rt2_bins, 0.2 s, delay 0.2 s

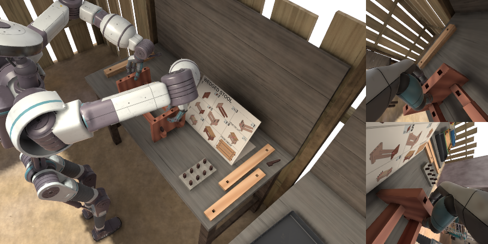R 573 -154 154, -62 23 -75, -14 -97 -18, 20, tips 17 36 153, 29 76 154, 6 76 153. L 578 214 169, -34 -11 -93, -5 -99 14, 19, tips 23 -39 152, 29 -79 154, 5 -78 154. Base. Camera 53 -946 1323, 37 48 -79, 79 -61 0

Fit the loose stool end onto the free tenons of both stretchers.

0 128 128 128 128 128 128 244 128 128 128 128 128 128 128 128 128 128 122 126 128 128 128 246 127 128 129 128 128 128 128 128 128 128 128 128
